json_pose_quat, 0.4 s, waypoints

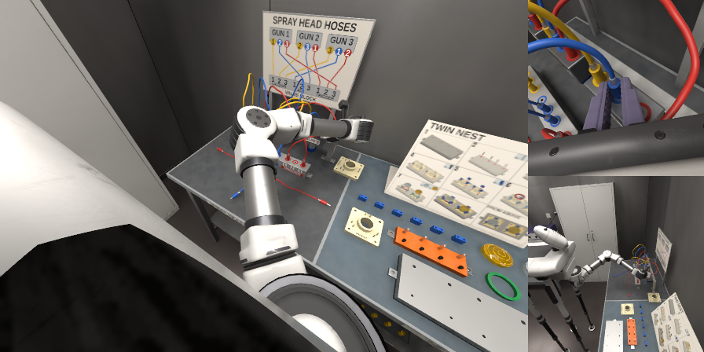R 907 196 173, 53 70 -49, 80 -60 0, 13. Base. Camera 236 42 595, 56 36 -75, 53 -85 0
{"arm": {"position": [0.907, 0.196, 0.173], "rotation": [0.225, -0.772, -0.385, -0.453], "gripper": 0.013}, "base": [0.000, 0.000, 0.000]}

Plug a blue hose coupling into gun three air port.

{"arm": {"position": [0.907, 0.196, 0.172], "rotation": [0.227, -0.772, -0.383, -0.454], "gripper": 0.028}}
